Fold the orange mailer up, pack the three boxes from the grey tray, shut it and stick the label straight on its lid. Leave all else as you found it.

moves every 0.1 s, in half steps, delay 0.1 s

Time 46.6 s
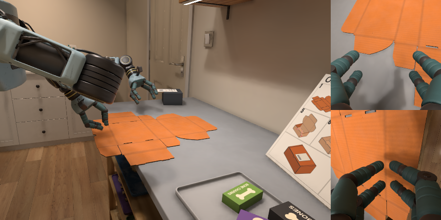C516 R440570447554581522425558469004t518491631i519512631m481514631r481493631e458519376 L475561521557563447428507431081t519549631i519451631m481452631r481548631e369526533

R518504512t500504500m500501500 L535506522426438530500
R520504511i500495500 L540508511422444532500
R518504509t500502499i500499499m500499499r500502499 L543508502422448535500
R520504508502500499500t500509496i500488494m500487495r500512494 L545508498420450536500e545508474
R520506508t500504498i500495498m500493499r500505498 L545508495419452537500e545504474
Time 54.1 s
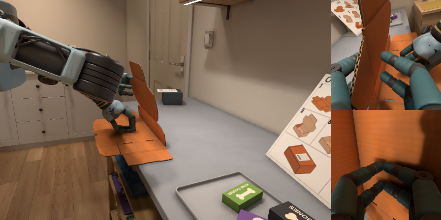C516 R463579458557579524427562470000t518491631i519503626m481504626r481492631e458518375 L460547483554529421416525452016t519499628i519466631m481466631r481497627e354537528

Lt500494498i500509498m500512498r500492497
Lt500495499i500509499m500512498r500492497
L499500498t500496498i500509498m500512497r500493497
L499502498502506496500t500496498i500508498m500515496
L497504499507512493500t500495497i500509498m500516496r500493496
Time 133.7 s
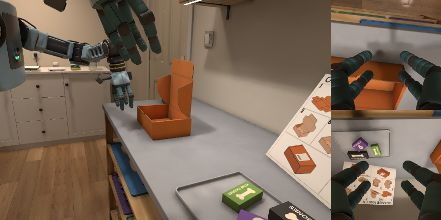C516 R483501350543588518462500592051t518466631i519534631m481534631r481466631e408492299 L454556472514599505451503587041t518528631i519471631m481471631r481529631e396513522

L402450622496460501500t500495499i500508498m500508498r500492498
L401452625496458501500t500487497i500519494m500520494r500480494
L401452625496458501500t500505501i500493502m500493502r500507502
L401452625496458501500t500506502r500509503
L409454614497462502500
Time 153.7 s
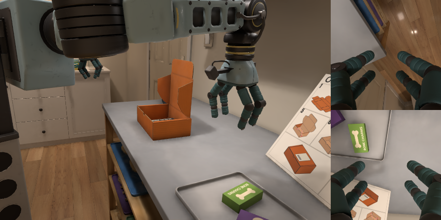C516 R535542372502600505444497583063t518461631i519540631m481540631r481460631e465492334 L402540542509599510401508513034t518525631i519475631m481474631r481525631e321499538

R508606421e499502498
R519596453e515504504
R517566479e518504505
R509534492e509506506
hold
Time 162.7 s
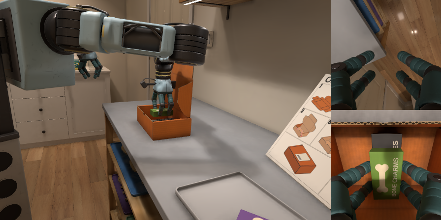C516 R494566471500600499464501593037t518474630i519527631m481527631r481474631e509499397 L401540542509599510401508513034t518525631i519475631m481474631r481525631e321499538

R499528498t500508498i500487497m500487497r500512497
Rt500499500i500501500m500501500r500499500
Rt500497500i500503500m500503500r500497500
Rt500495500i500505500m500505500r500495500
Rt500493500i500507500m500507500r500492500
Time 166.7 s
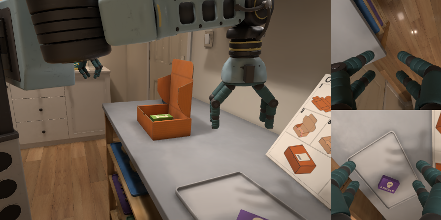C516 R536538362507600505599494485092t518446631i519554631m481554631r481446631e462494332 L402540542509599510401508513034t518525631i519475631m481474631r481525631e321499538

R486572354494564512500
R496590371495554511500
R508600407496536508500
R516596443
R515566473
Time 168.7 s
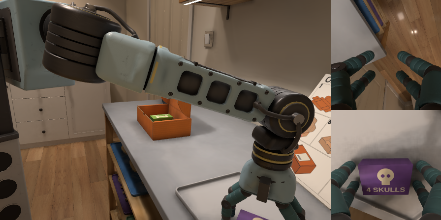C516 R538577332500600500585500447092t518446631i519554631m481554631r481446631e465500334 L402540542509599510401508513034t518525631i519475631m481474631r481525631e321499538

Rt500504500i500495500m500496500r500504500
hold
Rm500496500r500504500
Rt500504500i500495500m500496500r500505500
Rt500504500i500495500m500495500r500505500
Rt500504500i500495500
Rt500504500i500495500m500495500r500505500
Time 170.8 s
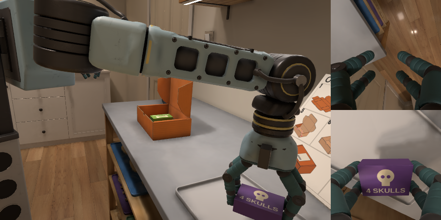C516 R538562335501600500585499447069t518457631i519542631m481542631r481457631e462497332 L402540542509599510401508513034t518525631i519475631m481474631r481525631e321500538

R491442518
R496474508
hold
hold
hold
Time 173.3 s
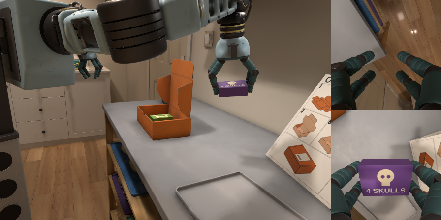C516 R542523411517597517598485486069t518457631i519542631m481542631r481457631e487492347 L402540542509599510401508513034t518525631i519475631m481474631r481525631e321499538

R387458603502464499500
R351472569497464502500
R329484545493464505500
R325494539492464506500
R340516553489466508500
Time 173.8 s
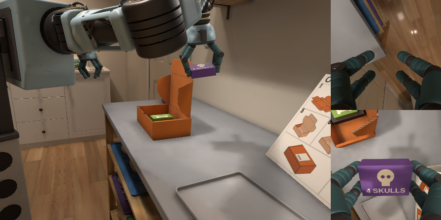C516 R517516429514597520598484510069t518457631i519542631m481542631r481457631e490491350 L401540542509599510401508513034t518525631i519475631m481474631r481525631e321499538

R363544576483468507500
R401578600479474505500
R433600614478480503500e580492639
R459600609480484502500
R473586591483488500500
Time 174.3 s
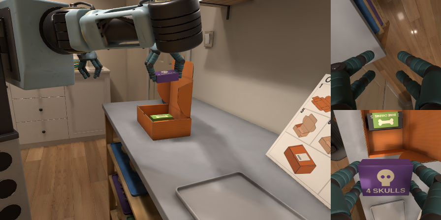C516 R495526444509599510595489529069t518457631i519542631m481542631r481457631e501489365 L402540542509599510401508513034t518525631i519475631m481474631r481525631e321499538

R484556557
R491530528496496498500
hold
R498502501
hold
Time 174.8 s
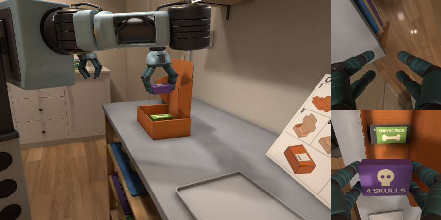C516 R491537456509600503593491535069t518457631i519542631m481542631r481457631e507490382 L401540542509599510401508513034t518525631i519475631m481474631r481525631e321499538

hold
R509520503t500522497i500466493m500466493r500534493
R519544506t500532494i500452485m500453485r500548485
R530574508t500532493i500451484m500452484r500549484
R534596510m500451484
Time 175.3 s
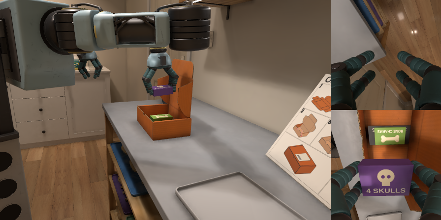C516 R493542457509600503593491535068t518458631i519542631m481542631r481458631e507492382 L401540542509599510401508513034t518525631i519475631m481474631r481525631e321499538

R530612508
R519616504
R513600491
R510576479
R507554478
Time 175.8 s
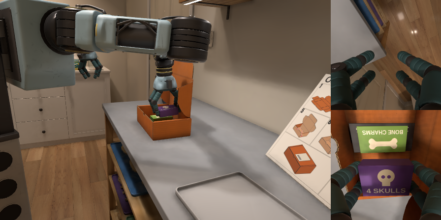C516 R498561459509600502593491535068t518458631i519542631m481542631r481458631e507497383 L402540542509599510401508513034t518525631i519475631m481474631r481525631e321499538

R504544485503500501500
R501544494
R501548497e500510507
R499544498e501508512
R499534498t500524497i500461491m500462491r500538492
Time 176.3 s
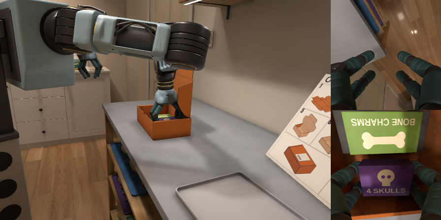C516 R499573456508600503593491535068t518458631i519542631m481542631r481458631e507501381 L402540542509599510401508513034t518525631i519475631m481474631r481525631e321499538

R499520498t500508500i500486499m500486499r500513499
Rt500499500i500501500m500501500r500499500
Rt500497500i500503500m500503500r500497500
Rt500495500i500505500m500505500r500495500
Rt500492500i500508500m500508500r500492500
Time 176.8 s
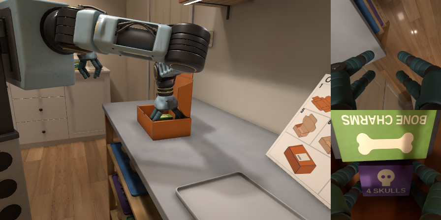C516 R499577456508600503593491535072t518456631i519545631m481545631r481456631e507501382 L401540542509599510401508513034t518525631i519475631m481474631r481525631e321499538

Rr500494500
Rt500497500i500503500m500503500r500497500
R499496498
R499480498
R497458499
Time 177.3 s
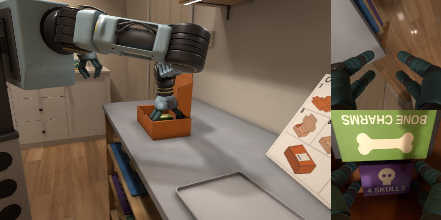C516 R499577456508600503593491535086t518449631i519551631m481551631r481450631e507501382 L401540542509599510401508513034t518525631i519475631m481474631r481525631e321499538

R497434502
R495416506
R494406512
R489402515
R470402516
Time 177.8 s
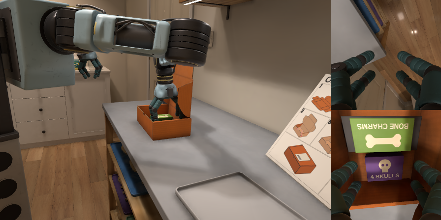C516 R499564457509600504593491535085t518449631i519551631m481551631r481450631e507498381 L401540542509599510401508513034t518525631i519475631m481474631r481525631e321499538

R450402515
R436402513e508466536 Le503500501
R429404510
R435414508
R446428506
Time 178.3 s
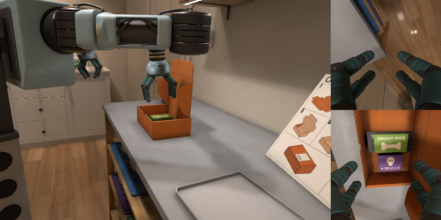C516 R488542461509600504593490535085t518449631i519551631m481551631r481450631e508491387 L401540542509599510401508513034t518525631i519475631m481474631r481525631e321499538

R465454502
hold
hold
hold
R499498498
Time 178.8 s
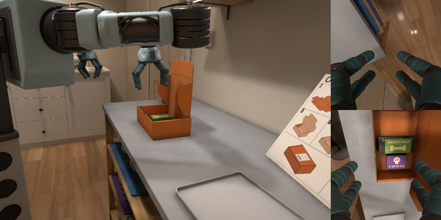C516 R483535462508600503593491535085t518449631i519551631m481551631r481450631e509489390 L401540542509599510401508513034t518525631i519475631m481474631r481525631e321499538

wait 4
R501500497
hold
hold
B500501496
B499504485
B497509470
B496514454
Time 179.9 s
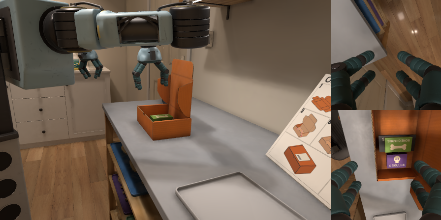C516 R483535460508600503594491534085t518449631i519551631m481551631r481450631e507489388 L403540542509599510401508515034t518525631i519475631m481474631r481525631e322499539

B495518442
B495520434
B495521430
B495521430
B495520434
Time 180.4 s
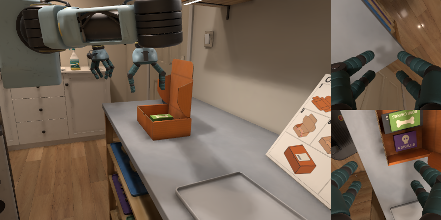C516 R479535441509600501599491510085t518449631i519551631m481551631r481450631e483489363 L421540540512599508408508538034t518525631i519475631m481474631r481525631e345499558

B495517442
B496514454
B498509469
B499504485
hold
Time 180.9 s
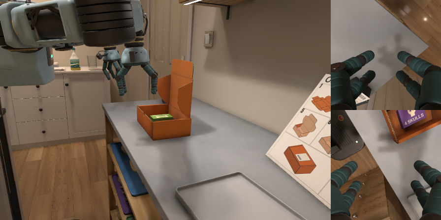C516 R474535429509600500599491494085t518449631i519551631m481551631r481450631e468489353 L433540536513599505416508553034t518525631i519475631m481474631r481525631e359499565

hold
hold
hold
hold
hold
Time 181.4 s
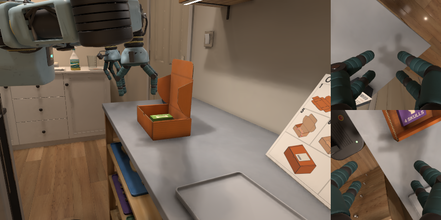C516 R474535428509600500599491493085t518449631i519551631m481551631r481450631e467489353 L434540536513599505416508554034t518525631i519475631m481474631r481525631e359499566

hold
R512476514502496496500t500505500i500496500m500497500r500504500 L519506475499510496500i500501500m500501500r500499500
R527450532503490491500t500513500i500488500m500488500r500512500 L540516448499522491500t500499500
R547420553506482484500t500513500i500488500r500512500 L566526416500536486500
R556400570507476478500t500513500i500488500m500489500r500512500 L583534396499544481500
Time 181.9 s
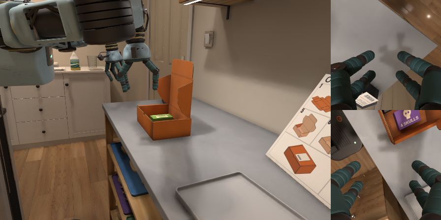C516 R477530431512599501599488496072t518457631i519545631m481545631r481455631e468488355 L438541531516599504420510559033t518525631i519475631m481475631r481525631e362501565

R554392589506470474500t500512500i500488500m500489500r500512500 L595536381501552477500
R544396606506464469500t500512500i500488500m500488500r500512500 L599536373500556476500
R543410618504462468500t500507500i500488500m500488500r500512500e522452602 L600538370503558473500
R554426623504460468500t500505500i500495500m500494500r500505500e515456602 L597538374503558473500
R582448611502466472500t500503500i500495500m500495500r500505500e510470591 L585538387505552475500
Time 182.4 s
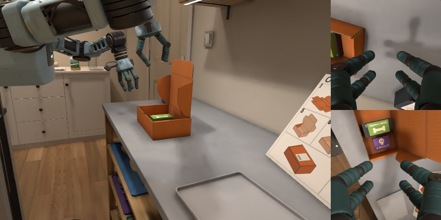C516 R489509454530595510593469520038t518473631i519528631m481528631r481473631e475477375 L460550505531595496453519586032t518524631i519475631m481475631r481524631e388513558

R609466590501474477500t500503500i500495499m500495499r500505499e506484579 L570532408504544478500
R616482565501482484500t500510497i500483495m500483495r500516495e505498563 L545520439501528484500
R604490545502488489500t500503500i500494499m500494499r500506499e503500549 L522510468502516492500
R569496525t500499501i500502501m500501501r500498501
R535498512
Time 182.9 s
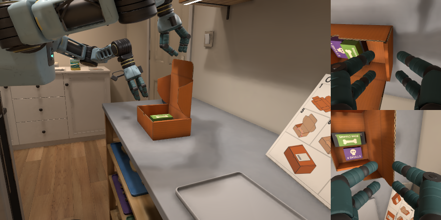C516 R510504468537592514586460532023t518479630i519519630m481519630r481481629e475475388 L470554493539592491473521594032t518524631i519475631m481475631r481524631e396517552

hold
hold
Ri500501500m500501500
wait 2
L499498498
L501498497
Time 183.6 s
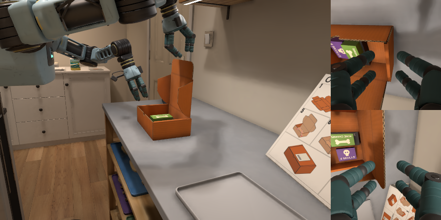C516 R512504469538591515585459532032t518476631i519524631m481524631r481476631e475475389 L470554493539592491473521594032t518524631i519475631m481475631r481524631e396517552

hold
hold
hold
L507530500t500495500i500505500m500505500r500495500
L517562500t500494498i500510497m500510497r500490497
L522578500t500496500i500505500m500505500r500495500
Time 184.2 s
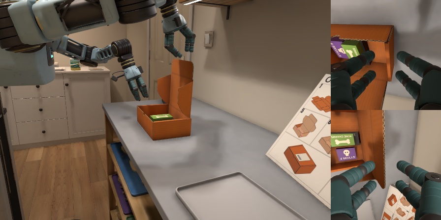C516 R512504469538591515585459532032t518476631i519524631m481524631r481476631e475475389 L471556493539592491473521594029t518522631i519477631m481477631r481523631e397519551

R500506500t500506500i500495500m500495500r500505500 L520572501499500498500t500496500i500504500m500504500r500495500
R509534503498500501500 L512548499i500502501m500502501
R517564507498500504500t500506500i500495500m500495500r500505500 L504526499t500496501i500503501m500503501r500496501
R515576507t500506500i500495500m500495500r500505500 L502510499t500496500i500504500m500504500r500496500
R508574504498500504500t500506500i500495500m500495500r500505500 Lt500496500i500505500m500505500r500495500
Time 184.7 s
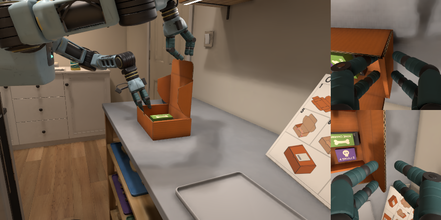C516 R514510470537592514586460532021t518482631i519520631m481520631r481480631e476479390 L474568493539591490473522594016t518516631i519484631m481484631r481516631e396522550

R500560500t500506500i500495500m500495500r500505500 Lt500495500i500505500m500505500r500495500
R496546498500500500500t500505500i500495500m500495500r500505500 Lt500495500i500505500m500505500r500495500
R492538496502500496500i500495500m500495500r500505500 Lt500495500i500502500m500505500r500499500
R492530496504500492500i500495500m500495500r500505500 Lt500495497i500509496m500509496r500491496
R491524494508500480500t500504499i500496499m500496499r500504499e501508473 Lt500484491i500526486m500525486r500475486
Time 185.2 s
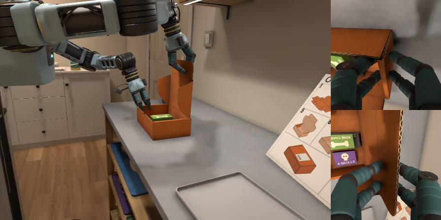C516 R514521470537592513586461532008t518489632i519514631m481513631r481487631e477483389 L474568493539591490473522594008t518511632i519487632m481488632r481512632e396522550

R489518495512500468500t500501500i500498500m500498500r500502500e499506464 Lt500475484i500538473m500537473r500462473
R487512495519500450500e498508455 Lt500474483i500539470m500539470r500461470
R483512493523500435500t500499500i500499500
R483512493528498425500t500499500i500498500m500498500 Lt500476485
R481514494531498418500t500499500m500497499
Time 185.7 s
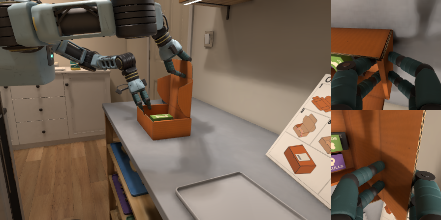C516 R513525469559578521573438527004t518491631i519511631m481512632r481490631e477485381 L475568493539591490473522594003t518509629i519490631m481490631r481509630e396522549

R484516494534498416500i500497500 Li500539470m500539470
R485518496534498413500m500496499e502554499 L497498499500500500500e502500499
R489520498534498416500m500496499r500501500e501558516 Le502492503
R489520498532498419500t500497500i500500499m500500499r500497500e501558526
R486514497524498440500t500496500
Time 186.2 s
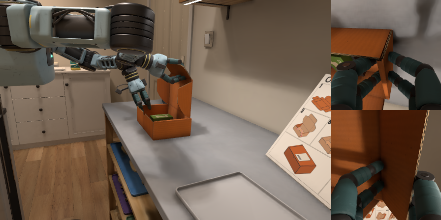C516 R511526469592522534520402508006t519489631i519511632m481511632r481490631e477496378 L474568493539591491473521594003t518509629i519490631m481490631r481509630e397522550

R482502495513500466500i500501499
R469480490499500503500t500496500i500500499m500500499r500497500
R455456485489502530500i500500499
R446432479484500543500t500498500e499448471
R450420481483500546500i500499499m500499499r500502499e496438473 Le500502500
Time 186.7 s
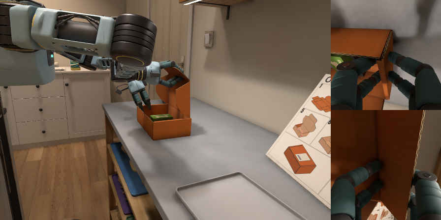C516 R507525467593509535508400503012t518485631i519513631m481513631r481485631e476497378 L475568493539591491473521594003t518509629i519490631m481490631r481509630e397521550

R483416493484500540500t500506498i500493498m500493498r500511496 L497498499
R523420508487500534500t500511496i500484494m500484494r500518493
R554422521488500528500t500516493i500477488m500477488r500524488
R564428526492500523500t500497502i500505502m500505502r500496502
R545446520494500516500t500495503i500510504m500508503r500493503
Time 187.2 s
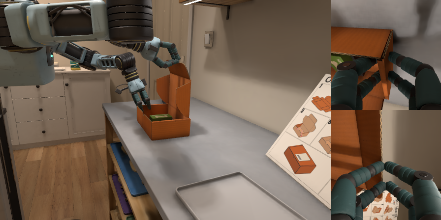C516 R506510467587537532535407513000t518492628i519503627m481505628r481494628e476486375 L474568493539592491473521594003t518509629i519490630m481490631r481509630e397521550

hold
Ri500506502
Lt501476486m500539469r500463472
R499498498
hold
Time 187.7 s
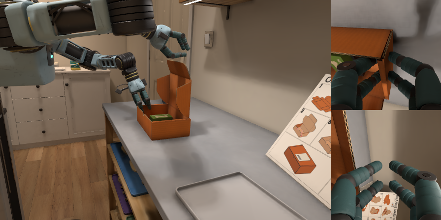C516 R512504469584544531542410516010t518487631i519513631m481513631r481487631e476483376 L474568493539592491473521594003t518509629i519490630m481490631r481509630e397521550

R496506498502500499500
R492518496504500495500e499502496
R484528491504502492500e501510497
R475530488505502489500
R466530487505502487500
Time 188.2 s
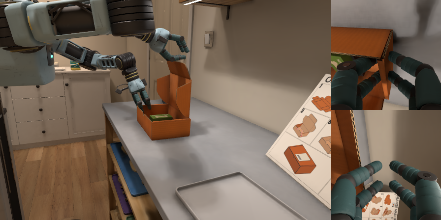C516 R511507469585541532539409514010t518487631i519513631m481513631r481487631e476484376 L474568493539592491473521594003t519509629i519490630m481490631r481509630e397521550

R461532486506500481500
R458538485507500475500t500498500i500501500m500501500r500498500
R460546484509500472500r500496501
R466554487511500470500t500492501i500503500m500504500r500492501
R476558490510500469500t500491502r500491502e504538517 Le502500499
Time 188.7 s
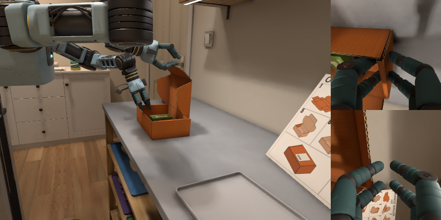C516 R503514465591524534523403508009t519489630i519514631m481514631r481489630e476490375 L474568493539592491473521594003t519509629i519490630m481490631r481509630e397521550

R484558494511500470500t500487502i500505500m500505500r500487502 Lt500487494i500522488m500523487r500479489
R493554497509500472500t500488502r500488502 Lt500499500i500499500m500499500r500499500
R500544500503500491500t500487501i500506500m500505500r500486501 Lt500502500i500498500m500498500r500502500
R508530502490500521500t500489500r500489500 Lt500504500i500496500m500496500r500504500
R515516504479500554500t500489500i500505500m500505500r500489500e498476487 L494484499t500511500i500490500m500490500r500511500
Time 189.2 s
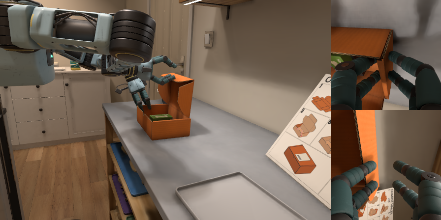C516 R501524465593513534512401504030t519475631i519521631m481520631r481475631e476496378 L474568493539591490473521594009t519512630i519487631m481487631r481512631e397521550

R521502505472502575500m500504500e499456484 L483456500500502500500t500515501i500487500m500487500r500514500e498496501
R522496507468500588500t500491500i500505500m500506500r500491500e498450494 L476428500t500510501i500490500m500490500r500511500e496476515
R521492510467500593500t500493500e500454507 L471414501i500495500m500495500r500506500e498466518
R522494511469498595500t500492500i500506500m500506500r500492499e502460523 L468422517t500507501i500492500m500492500r500509501
R522498511469498592500r500495499e504472541 L467444547r500507500
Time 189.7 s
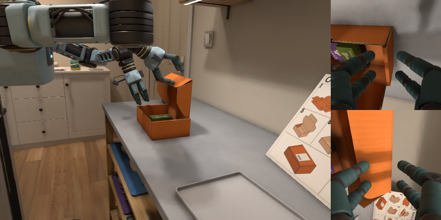C516 R506526466574562525559422522043t519467631i519526631m481526631r481466631e476489376 L471557493540591490474522594032t519524631i519476631m481475631r481524631e396518552

R521500512472498585500t500493500i500506500m500505500r500499500 L476466575497502499500t500506500
R518504512474500579500t500496500m500504500r500503501 L495478591491504497500r500503500
R506512508477500572500t500496500i500505500m500505500r500503501 L524488588482506495500
R488524501480500565500t500498500 L556496573473510492500
R474530494482500554500t500503500i500496499m500497499r500505499 L579500557469512490500
